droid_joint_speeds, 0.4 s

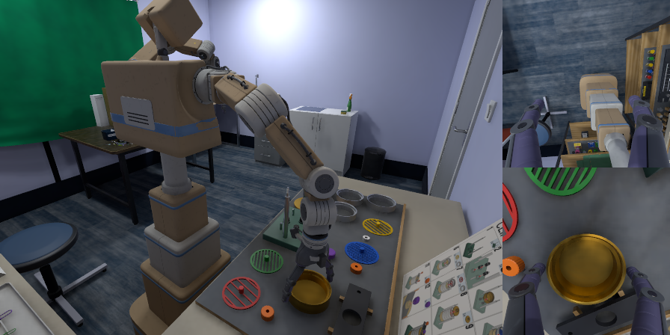R joints 92 125 -145 70 -37 15 71, -112 -675 42, 0 0 -100, 88 -47 0, 126, tips 0 -72 146, 0 71 147. L joints 128 10 -120 89 -68 37 -103, 410 149 353, 0 0 -100, 0 -100 0, 126, tips 0 75 146, 0 -74 147. Torso joints 606. Base. Camera -599 -846 590, 74 55 -38, 59 -81 0

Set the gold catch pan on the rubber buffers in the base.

[0.01, 0.00, -0.01, -0.01, 0.00, 0.00, 0.00, 0.18, 0.000, 0.030, 0.000, 0.000, -0.033, 0.000, 0.00, 0.00, 0.00, 0.00, 0.00, 0.00, 0.00, 0.00, 0.000, 0.000, 0.000, 0.000, 0.000, 0.000, 0.000, 0.000, 0.000, 0.000]
